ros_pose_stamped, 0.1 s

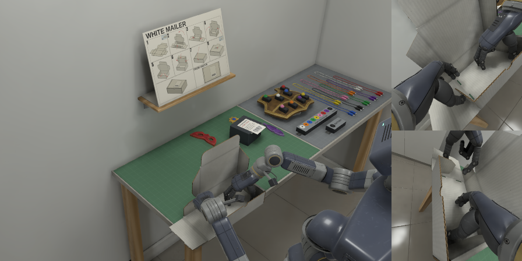R 536 56 779, 2 1 -100, 50 87 2, 79, tips 15 -1 124, 24 94 125, 6 93 125, -10 40 66, -21 39 59. L 534 211 822, 12 -25 -96, -93 31 -20, 53, tips 13 -12 124, 24 -81 125, 6 -80 125, -10 -41 66, -21 -39 60. Base. Camera -263 921 1952, 64 -51 -58, -62 -78 1
right_pose: {position: {x: 0.5359, y: 0.0564, z: 0.7787}, orientation: {x: 0.257, y: 0.966, z: 0.008, w: 0.006}}
right_gripper: {position: 0.0792}
right_thumb: {thumb_x: 0.0151, thumb_y: -0.0009, thumb_z: 0.1241}
right_index: {index_x: 0.0239, index_y: 0.0936, index_z: 0.1254}
right_middle: {middle_x: 0.0064, middle_y: 0.0929, middle_z: 0.1253}
right_ring: {ring_x: -0.0098, ring_y: 0.0401, ring_z: 0.0661}
right_little: {little_x: -0.0212, little_y: 0.0393, little_z: 0.0592}
left_pose: {position: {x: 0.5343, y: 0.2110, z: 0.8224}, orientation: {x: 0.573, y: -0.808, z: 0.139, w: 0.022}}
left_gripper: {position: 0.0534}
left_thumb: {thumb_x: 0.0134, thumb_y: -0.0120, thumb_z: 0.1245}
left_index: {index_x: 0.0240, index_y: -0.0805, index_z: 0.1252}
left_middle: {middle_x: 0.0062, middle_y: -0.0803, middle_z: 0.1254}
left_ring: {ring_x: -0.0098, ring_y: -0.0406, ring_z: 0.0657}
left_little: {little_x: -0.0213, little_y: -0.0391, little_z: 0.0596}
base: {forward: 0.0000, left: 0.0000, turn_left: 0.000}

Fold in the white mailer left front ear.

right_pose: {position: {x: 0.5352, y: 0.0551, z: 0.7614}, orientation: {x: 0.256, y: 0.967, z: 0.008, w: 0.002}}
right_gripper: {position: 0.0643}
right_thumb: {thumb_x: 0.0142, thumb_y: 0.0080, thumb_z: 0.1258}
right_index: {index_x: 0.0244, index_y: 0.0933, index_z: 0.1256}
right_middle: {middle_x: 0.0064, middle_y: 0.0979, middle_z: 0.1263}
right_ring: {ring_x: -0.0099, ring_y: 0.0401, ring_z: 0.0655}
right_little: {little_x: -0.0217, little_y: 0.0391, little_z: 0.0584}
left_pose: {position: {x: 0.5329, y: 0.1840, z: 0.8224}, orientation: {x: 0.578, y: -0.810, z: 0.089, w: 0.037}}
left_gripper: {position: 0.0521}
left_thumb: {thumb_x: 0.0154, thumb_y: -0.0134, thumb_z: 0.1246}
left_index: {index_x: 0.0240, index_y: -0.0807, index_z: 0.1252}
left_middle: {middle_x: 0.0061, middle_y: -0.0803, middle_z: 0.1255}
left_ring: {ring_x: -0.0098, ring_y: -0.0406, ring_z: 0.0658}
left_little: {little_x: -0.0214, little_y: -0.0394, little_z: 0.0589}
base: {forward: 0.0000, left: -0.0001, turn_left: 0.000}
